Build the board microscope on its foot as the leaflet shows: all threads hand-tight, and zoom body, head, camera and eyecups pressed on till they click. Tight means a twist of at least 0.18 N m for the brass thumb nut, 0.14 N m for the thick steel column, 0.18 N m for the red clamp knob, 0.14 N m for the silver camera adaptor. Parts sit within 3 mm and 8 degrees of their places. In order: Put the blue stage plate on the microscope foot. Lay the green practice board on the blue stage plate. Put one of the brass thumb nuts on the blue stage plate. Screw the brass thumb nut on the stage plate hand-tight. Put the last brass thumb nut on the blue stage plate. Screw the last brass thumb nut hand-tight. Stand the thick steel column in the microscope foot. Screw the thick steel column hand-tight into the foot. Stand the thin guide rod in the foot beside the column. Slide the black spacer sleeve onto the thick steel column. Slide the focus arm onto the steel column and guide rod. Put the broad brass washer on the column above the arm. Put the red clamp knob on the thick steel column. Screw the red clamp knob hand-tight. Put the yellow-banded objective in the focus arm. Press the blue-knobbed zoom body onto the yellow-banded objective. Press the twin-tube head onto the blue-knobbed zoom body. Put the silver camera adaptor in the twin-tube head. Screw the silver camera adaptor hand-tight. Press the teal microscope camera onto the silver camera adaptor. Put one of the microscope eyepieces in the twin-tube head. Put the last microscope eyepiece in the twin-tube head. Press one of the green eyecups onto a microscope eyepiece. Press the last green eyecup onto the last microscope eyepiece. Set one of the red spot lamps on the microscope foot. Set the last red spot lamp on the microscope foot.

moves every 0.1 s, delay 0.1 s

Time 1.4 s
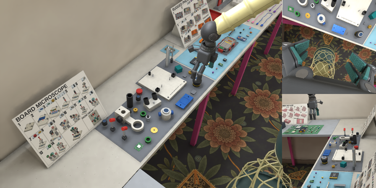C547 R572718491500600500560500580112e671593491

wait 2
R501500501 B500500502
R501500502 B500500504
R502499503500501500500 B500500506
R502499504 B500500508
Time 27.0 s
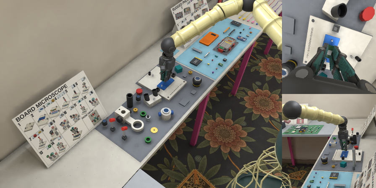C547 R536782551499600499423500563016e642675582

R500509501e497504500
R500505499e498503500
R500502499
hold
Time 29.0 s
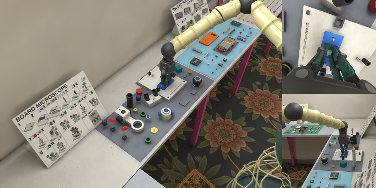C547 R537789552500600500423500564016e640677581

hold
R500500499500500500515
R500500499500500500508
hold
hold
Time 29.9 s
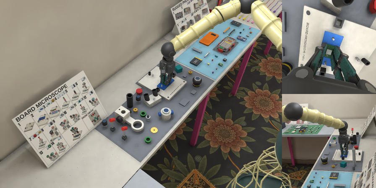C547 R537788551500600500424500565024e640676581

R485474482500513500500e489489491
R476472470500522500500e477483482
R468472460500530500508e467479473
R464481455500534499500e460482467
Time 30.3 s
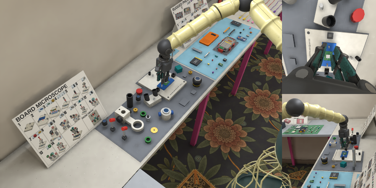C547 R527776540500600500447500585024e631669573

R462490454500536499500e456486463
R461497453500537500500e455490460
R460499452500537500500e456494458
R461502451500537500500e458496456
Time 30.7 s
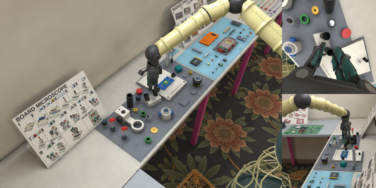C547 R510774520501600500500500600032e612665556

R462504453501536501500e460498455
R468512460501531501500e465504460
R475521469500525501500e471511468
R483524479500518501500
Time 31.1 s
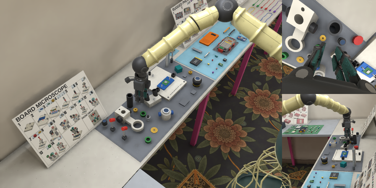C547 R496778502501600500545499589032e596667538

R489522486500512500500
R493518492500507501500
R497515497500502501500
R500510500
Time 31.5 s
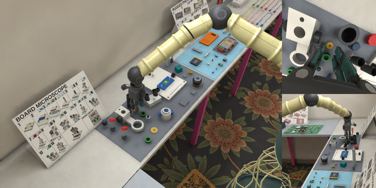C547 R492787497501600501556499583032e591671533

R501506500
R500503500
hold
hold
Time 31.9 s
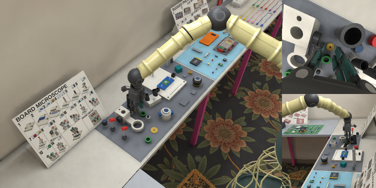C547 R492789498500600500555499583032e590672533

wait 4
R500503500
R500507500
R500510500
R500509501e499508503
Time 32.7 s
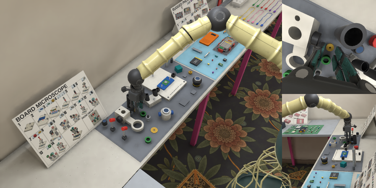C547 R492791498500600500555499583032e590673532

R500506501
R501504500
hold
hold
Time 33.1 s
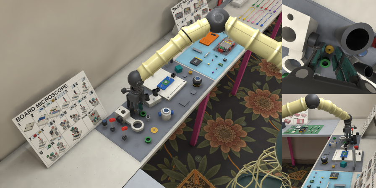C547 R492793498500600500555500583032e590675533

R500499500500500500486
hold
hold
R500500499
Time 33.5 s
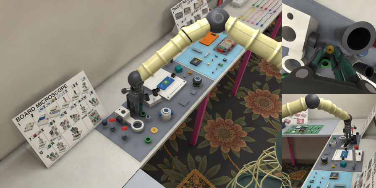C547 R492793498500600500555499583024e590675533

hold
R500500499500500500492
hold
hold
R500488500
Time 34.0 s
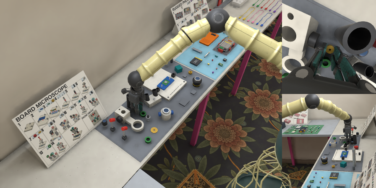C547 R492793498500600501555499583024e590675533

R500475500500499500500
R503461503500494500500
R505455507500487500500e516480513
R508458512500478500500e519486520
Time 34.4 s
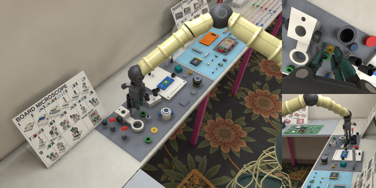C547 R493779499500600501547500588023e594667536

R511467515500471499500
R513481517500466499500
R514492518500463500500e517503524
R514499519500463500500e516508525
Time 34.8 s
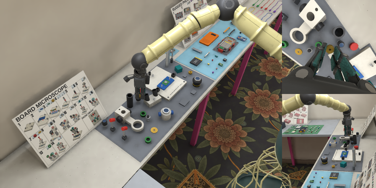C547 R499769507500600501499499600023e602665546

R514500519500463500500e515509523
R514501519500463500500e516509522
R515500518500463499500e516509521
R515500518500463499500e516508520
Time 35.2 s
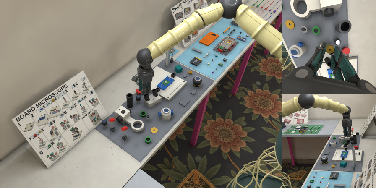C547 R505770515500600501446499584023e609669556

R514501518500463500500e517508520
R514501519500463500500e517508519
R515500519500463500500e517507518
R515500518500463500500e517509518
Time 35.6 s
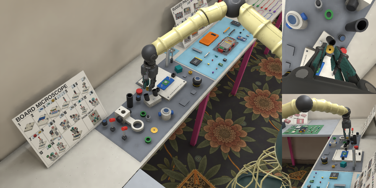C547 R511770523500600501409500542023e617672564

R514501518500463500500e517509517
R514503518500463499500e517509516
R514503518500463499500e518509516
R514503519500463500500e518510516
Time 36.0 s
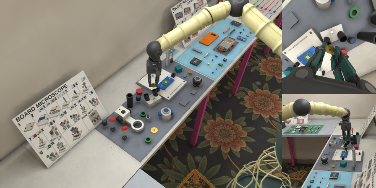C547 R518771532500600501401500487023e624676571

R515504519500463500500
R515505518500463500500
R514505517500463500500e517509513
R512506515500467500500e515511512
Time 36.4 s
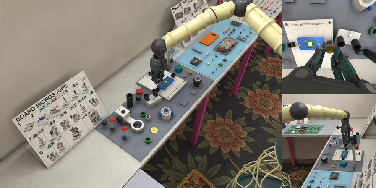C547 R524773540500600500423500436023e632680578

R510506512500472500500
R507507509500479500500
R505508506500485500500
R504510504500492500500
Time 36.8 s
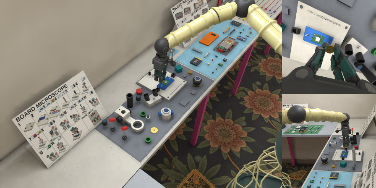C547 R527777544500600500448500415023e636683580

R503511503500497500500
R501509501
R500505500
hold
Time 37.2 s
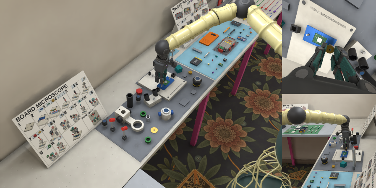C547 R528781545500600500450500413023e636684581

R500500499
hold
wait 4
R500500499
R501503499
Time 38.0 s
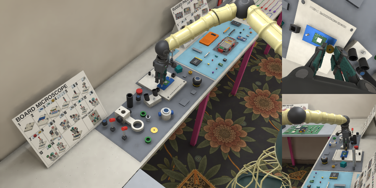C547 R528781545500600500450500413023e636684581

R501505499
R501505499
R501504499e499506501
R501505499
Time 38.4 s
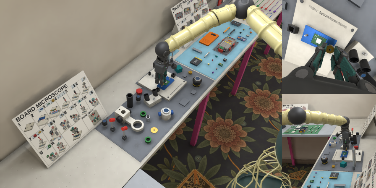C547 R528784545500600500450500413023e636686581

R500505499
R500505499
R500505499
R500504500
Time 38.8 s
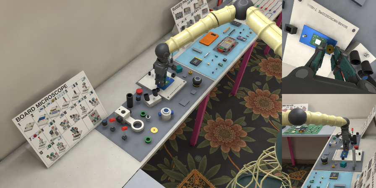C547 R528786545500600500450500413024e635687581

R500502499
hold
R500500500
R500500499
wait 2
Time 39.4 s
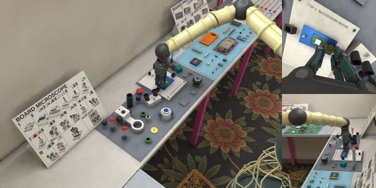C547 R528786545500600500450500413023e635687581

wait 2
R501500501500521500500
R502500502500542500500e500495499
R503500502501550500500
R504500501500551500500e502495500
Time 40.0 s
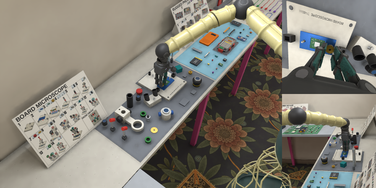C547 R529786546500600500421500439023e635684581

R504500500500551500500e502496500
R505500500500551499500e501494499
R504500499500551499500e500492498
R504500498500550500500e501493499
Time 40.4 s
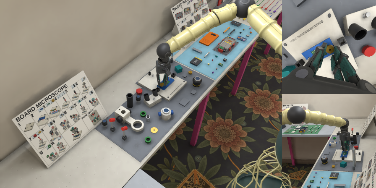C547 R531786546500600500401500512023e636682580

R504500497500551500500e499494498
R504500496500551499500e498493497
R503500496500551499500e498493497
R502500495500550500500e497492496
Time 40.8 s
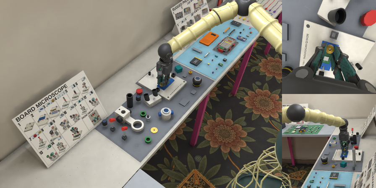C547 R532786545500600501437499577023e636679580

R502500494500550500500e492477488
R501501493499551499500e481454472
R500501494499552499500e477453467
R499500494500553499500e482467473
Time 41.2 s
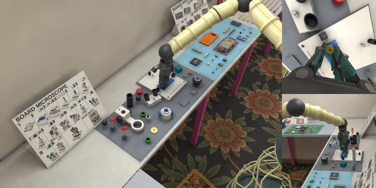C547 R533786544500600500508500600024e630664570

R499500494501553499500e486478479
R498500495500551500500e488482482
R499500496500535500500e491488487
Re495496494
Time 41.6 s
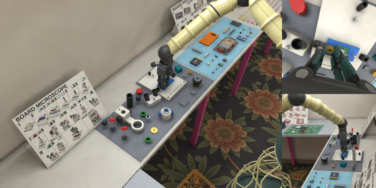C547 R532786542500600500574500567023e625656563

hold
R501500499500500499500
hold
R500500498500500500515
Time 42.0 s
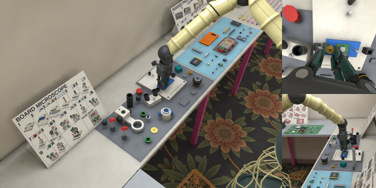C547 R532786542500600501578500562023e625656562

R500500498500500500506
R500500499500498500500
R502500501500482499500
R504500503500461499500e510515516
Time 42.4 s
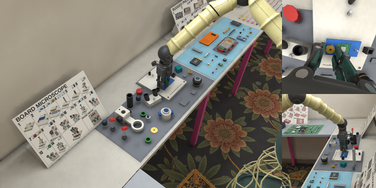C547 R532786542500600501576500565030e625656563

R503500504499449500500e514519520
R502500506499446500500e513518518
R501500505500446500500e511518516
R500499504500448500500e511522517
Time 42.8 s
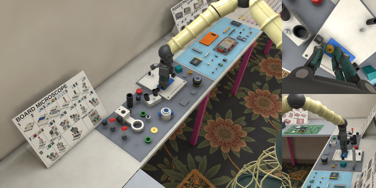C547 R533787544500600500510500599030e631665571

R499499505500449500500e511520515
R499501505500449500500e507515510
R497501504500449500500e504513507
R496500502500449500500e503512506
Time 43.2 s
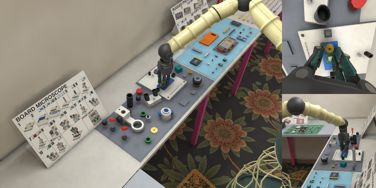C547 R533787546501600500438500578030e634672576

R496499502500449501500e502511505
R495500502500449501500e501510504
R495500500500449500500e499510503
R495499498500449500500e498510502
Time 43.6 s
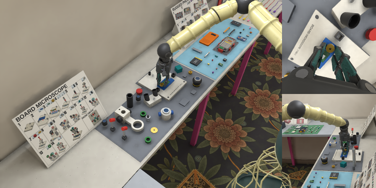C547 R531787547500600500401500513030e634677578

R495500498500448500500e499510502
R495500498500449500500e499509502
R495500496500449500500e498507501
R496499495500449500500e498507501
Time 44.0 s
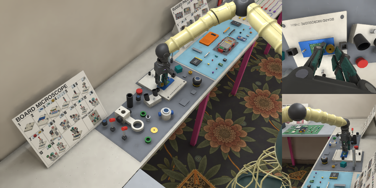C547 R528787546500600501420501440030e633680578

R498500496500462500500
R500500498500483500488
R501499500500509500500
R502499502500534500500e502496500
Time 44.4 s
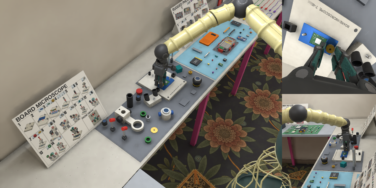C547 R528787545500600501452501412026e633681578

R503499503500547500500
R504499503500551500500e503492499
R505499502501552500500e503492499
R506499501501552500490e503491499
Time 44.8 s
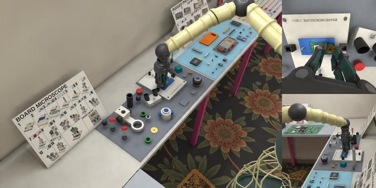C547 R529787547500600500407500463025e634679578

R506499500500551500500e500486496
R506500497500552500500e490465482
R506500496500553499500e480448467
R505499496501553499500e482456469
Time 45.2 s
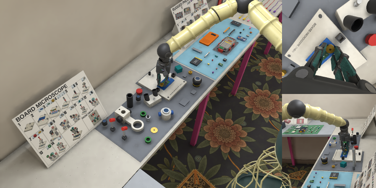C547 R532787547499600500408499540025e630665571

R505499495501553499500
R504499495500553499500
R503499494500554499500e489480480
R502499493500554499500
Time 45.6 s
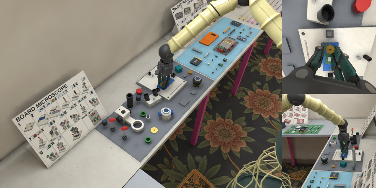C547 R533787545499600500465499594025e625654562

R501499493500555499500
R500499493500556499500e483480472
R499499493500557500500e483481471
R498499493500554500500e483483469
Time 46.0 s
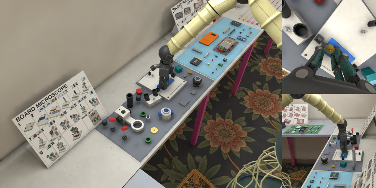C547 R533787543500600501546500589025e619646550

R499499495500534499500
R500499497500512499500
hold
R501499498500500500500
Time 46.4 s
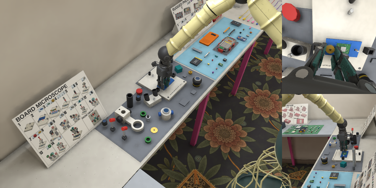C547 R532787542500600501578500562025e616643544

hold
hold
R500499499500500500500
hold
hold
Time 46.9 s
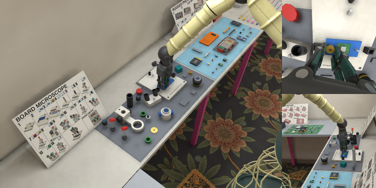C547 R532787542500600501579500562025e615643544

hold
R501499499500499500515
R501499498500495500505
R503499500500475500500
R504500503500454500500e516516529
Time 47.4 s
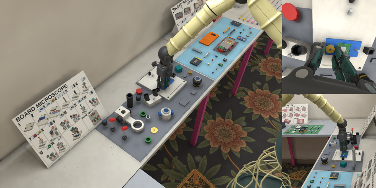C547 R532787541500600501574500568031e617644546

R504501506499444499500
R502500507499443499500
R500499506500444500500e516520527
R499499504500446501500e514520524
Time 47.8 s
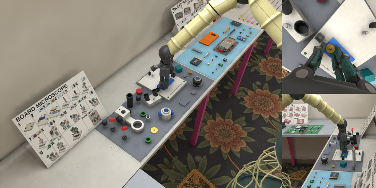C547 R533787544501600500500500600030e624653560

R498500505500447500500e512521521
R497500505500447500500e510520518
R496500504500447500500e508519516
R495499502500447500500e508521516
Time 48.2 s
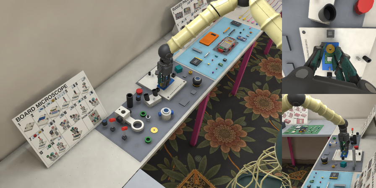C547 R533787546500600501428500570030e629661568

R495499501500448500500e508523516
R495500502500449500500e506519512
R495500500500449500500e503515508
R495500498499449500500e501514506
